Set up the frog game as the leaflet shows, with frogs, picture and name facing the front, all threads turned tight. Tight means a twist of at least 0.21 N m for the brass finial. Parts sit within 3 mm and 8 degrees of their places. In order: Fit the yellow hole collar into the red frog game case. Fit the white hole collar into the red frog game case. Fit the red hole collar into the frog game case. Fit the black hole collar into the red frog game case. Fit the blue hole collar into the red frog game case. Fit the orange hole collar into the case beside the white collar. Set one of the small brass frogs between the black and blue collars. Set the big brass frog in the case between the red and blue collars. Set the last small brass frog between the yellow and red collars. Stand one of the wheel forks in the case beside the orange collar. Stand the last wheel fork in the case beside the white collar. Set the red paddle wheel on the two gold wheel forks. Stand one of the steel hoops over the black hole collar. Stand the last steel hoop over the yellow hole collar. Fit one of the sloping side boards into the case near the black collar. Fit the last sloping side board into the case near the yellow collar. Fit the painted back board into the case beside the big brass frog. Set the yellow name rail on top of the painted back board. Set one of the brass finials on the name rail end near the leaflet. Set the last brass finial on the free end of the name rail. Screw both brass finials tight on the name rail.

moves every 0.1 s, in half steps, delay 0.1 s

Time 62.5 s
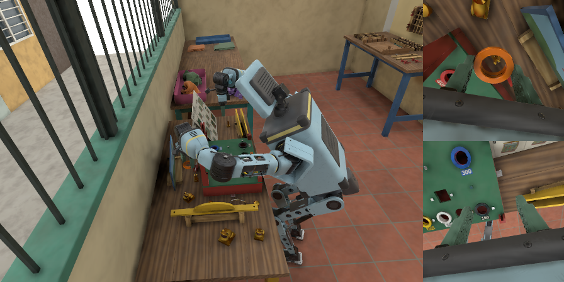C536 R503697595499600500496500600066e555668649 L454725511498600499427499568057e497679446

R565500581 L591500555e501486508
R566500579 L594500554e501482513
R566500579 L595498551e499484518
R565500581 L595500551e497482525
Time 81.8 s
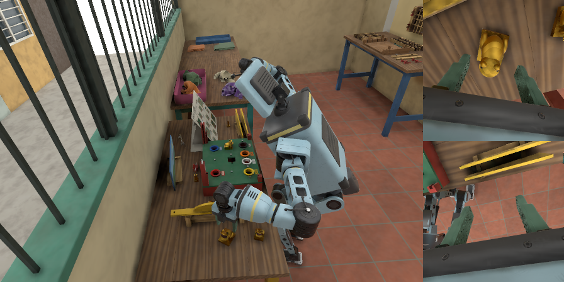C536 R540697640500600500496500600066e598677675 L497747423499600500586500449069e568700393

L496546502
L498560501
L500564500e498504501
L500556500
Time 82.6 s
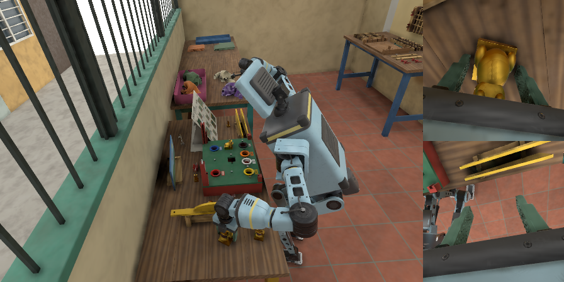C536 R540697640500600500496500600066e598677675 L496766424500600500586500449069e567700393

hold
hold
L500500500500502500460
L500500500500502500460
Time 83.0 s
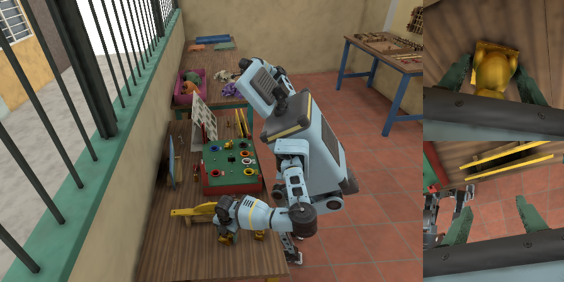C536 R540697640500600500496500600066e598677675 L496768424499600500586501449069e567700393

L500500500500500500460
L500500500500500500490
L500496500500500500490
L500474500500500500490
L498446501
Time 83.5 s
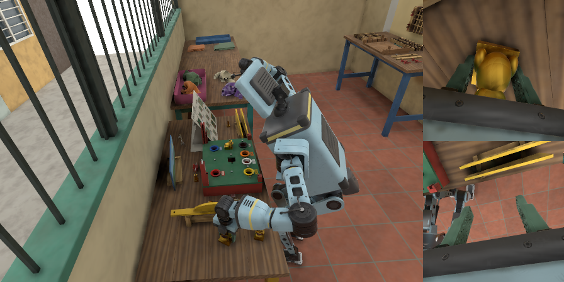C536 R540697640501600500496500600066e598677675 L496768424500600500586500448056e567700393

L498422501e506504500
L501414502e500510500
L500428500e500502500
L500450500e498498501
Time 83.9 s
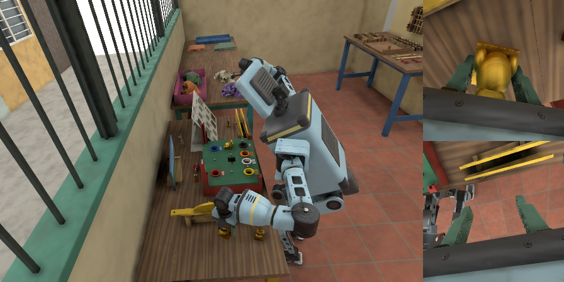C536 R540697640500600500496500600066e598677675 L496752424499600500586501448056e568700393

L500474500
hold
L500496500
hold
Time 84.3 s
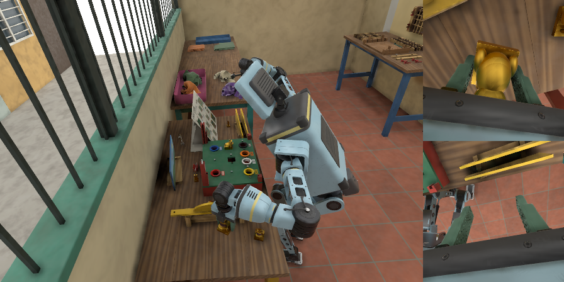C536 R540697640500600500496500600066e597678675 L496747424499600500586501448056e567700393

hold
R500492500e504490498 L500490500e500476500
R502480499e506478498 L500478500e503448501
R503468501e506468498 L500464500e503430503
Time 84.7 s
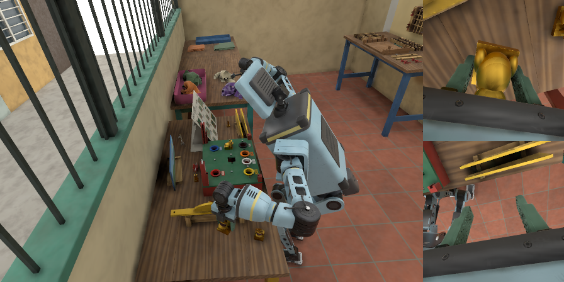C536 R540696640500600500497500600066e597677675 L496746424500600500586500448056e567699393

R503458501e501462497 L500454500e503428503
R500448500e500456496 L500444500e503426503
R500452500e500458496 L500448500e503434503
R500462500501500502500e504462498 L500458500501500502500e503444501
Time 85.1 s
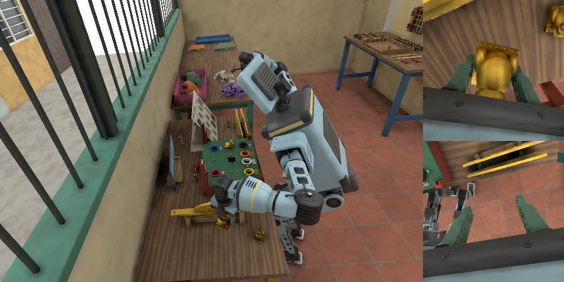C536 R540686640500600500496500600066e598669674 L496736424500600500586501448056e568683394

R500462500e504462498 L498456501e503444501
R501458502e503458497 L500454500e501442502
R501456502e503458497 L500454500e501444502
R502458499e503458497 L500454500e501446502
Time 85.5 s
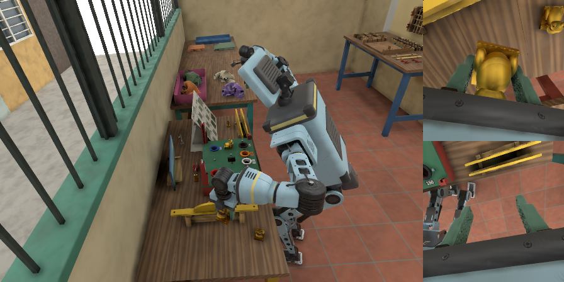C536 R540675640500600500497500600066e598657673 L496726424499600501586501448056e568668394

R502462499e503460497 L500458500e501448502
R500462500e501462497 L500460500e501450502
R500462500e501462497 L500458500e500450500
R500458500e503458497 L500454500e500444500
